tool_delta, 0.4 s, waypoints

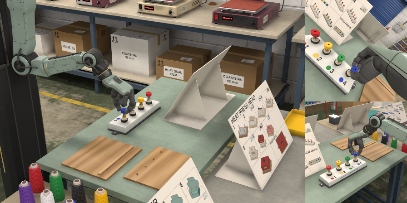R -144 885 1770, 0 100 0, 94 0 -33, 19, tips 19 36 148, 31 74 150, 8 75 150, -13 52 67. Base. Camera 988, -1 43 90, 100 2 0

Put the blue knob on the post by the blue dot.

R499498501500500497502t500499500i500501500m500501500r500500500 B500500500
